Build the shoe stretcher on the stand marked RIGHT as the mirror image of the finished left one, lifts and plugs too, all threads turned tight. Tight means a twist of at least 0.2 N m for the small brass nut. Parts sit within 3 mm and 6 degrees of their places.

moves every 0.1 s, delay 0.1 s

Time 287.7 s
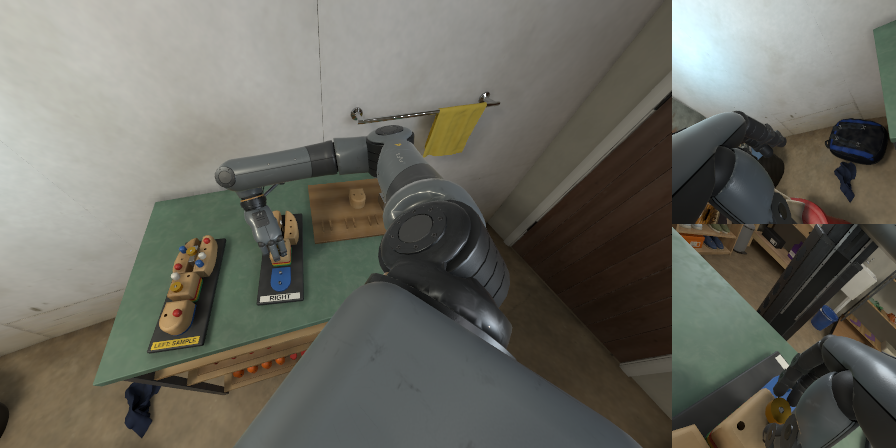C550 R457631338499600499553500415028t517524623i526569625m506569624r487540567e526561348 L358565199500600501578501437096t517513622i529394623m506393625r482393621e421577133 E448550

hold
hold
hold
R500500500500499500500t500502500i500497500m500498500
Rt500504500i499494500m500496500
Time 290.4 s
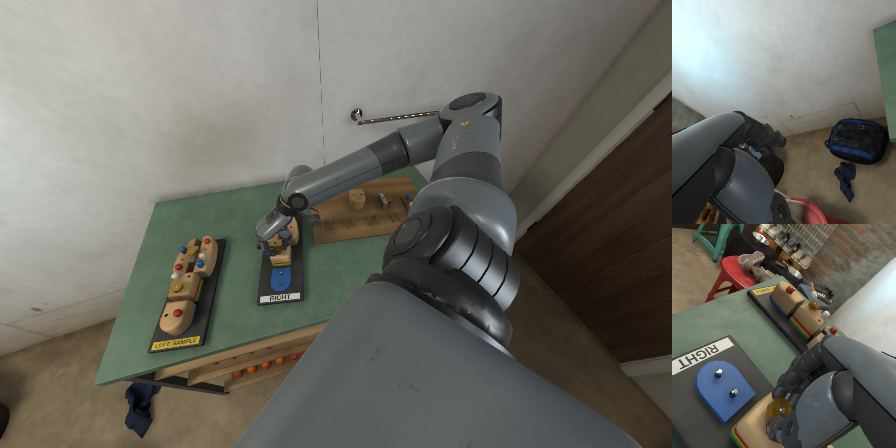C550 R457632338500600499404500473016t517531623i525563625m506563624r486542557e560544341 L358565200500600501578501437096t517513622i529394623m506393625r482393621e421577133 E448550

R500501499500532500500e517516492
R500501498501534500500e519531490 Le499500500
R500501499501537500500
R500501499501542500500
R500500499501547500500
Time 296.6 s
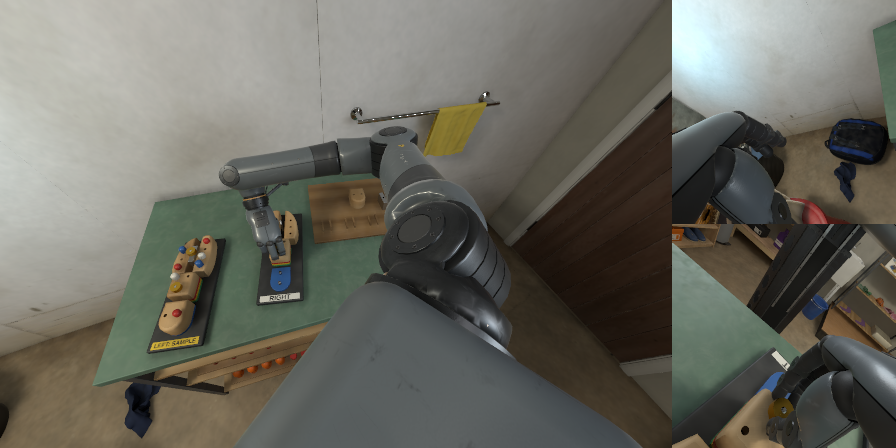C550 R457632338500600500519500402016t516531623i525563625m506563624r487540560e532560348 L358565199500600501578501437096t517513622i529394623m506393625r482393621e421577133 E448550

R500500499500548500500m500489495r500501498
R500500500500549501500e537480496
R500500500500548501500
R500499500500548500500r500501499
R499500500500546500500
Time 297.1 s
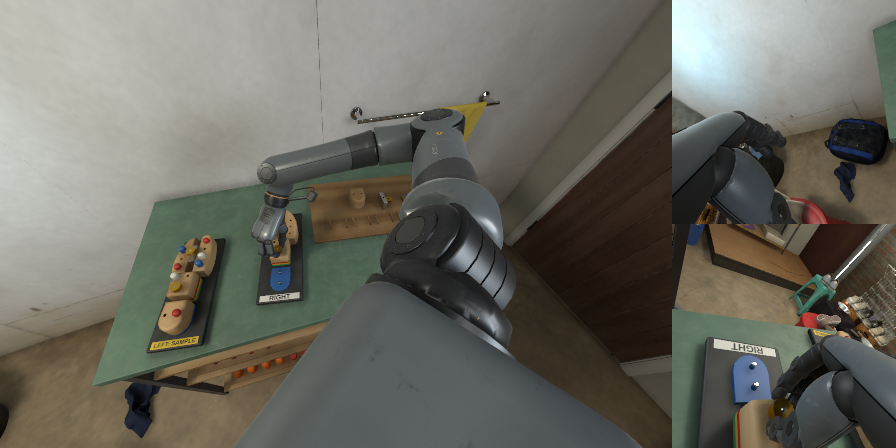C550 R457631338501600500436500423016t516531623i525563625m506563624r487541558e551550345 L358564199500600501578501437096t517513622i529394623m506393625r482393621e421577133 E448550

R499500501501544501500
R500500501501541501500r500501499
R499500501500536501500
R499500501500532501500e515500493
R499500500500532500500e517518492
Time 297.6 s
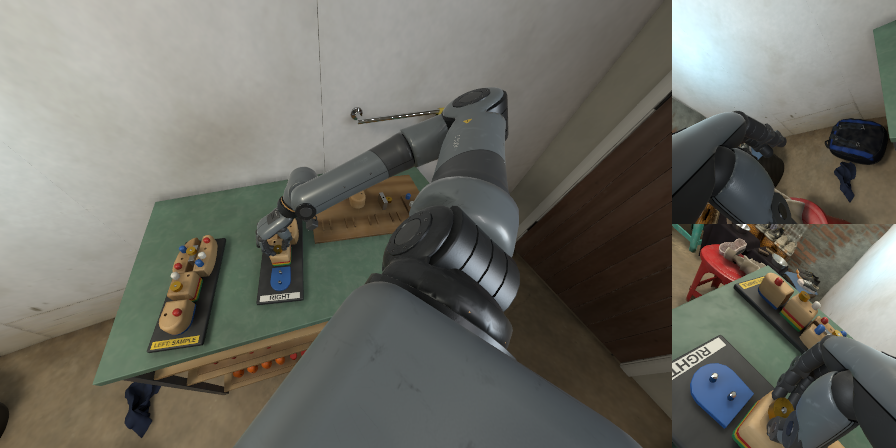C550 R457632338501600499401500483016t516531623i525563625m506563624r486543556e561543341 L358565199500600501578501437096t517513622i529394623m506393625r482393621e421577133 E448550

R499500500500535500500e518531490 Le500499500
R499500501500537501500
R499499502501531501500
R499499502501523501500t508524491
R499499502500518500500
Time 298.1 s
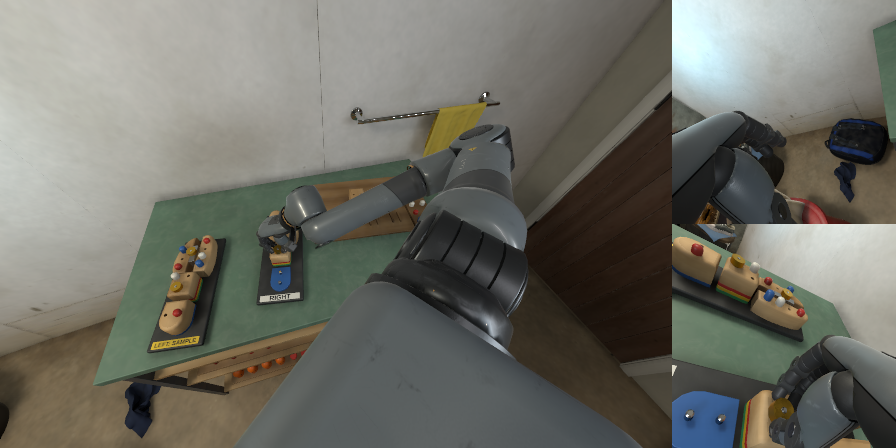C550 R457632338500600499407500538016t513531623i525563625m506563624r486543556e567558336 L358565199500600501578501437096t517513622i529394623m506393625r482393621e421577133 E448550

R499499501500517500500
R499500500501517500500
R500500500500499500500t510525491i499487496m500490496
hold
hold
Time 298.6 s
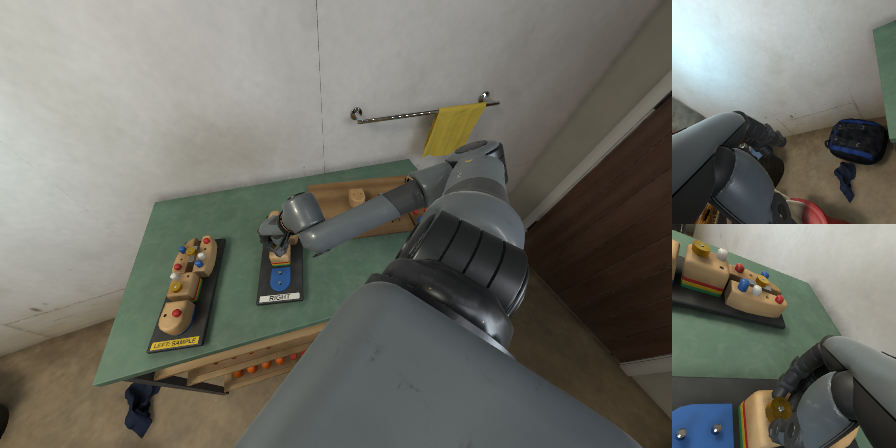C550 R457632338499600499412500548016t515530623i525564625m506561623r486543556e567561335 L358565199500600501578501437096t517513622i529394623m506393625r482393621e421577133 E448550

hold
hold
R498500497500499500500t508522493i499488496m500493498
R498500496501498500500t503509498i500495499m500497499
R498500496500497500500t500499500i500501500m500500499
R498500497500495499500m500501500
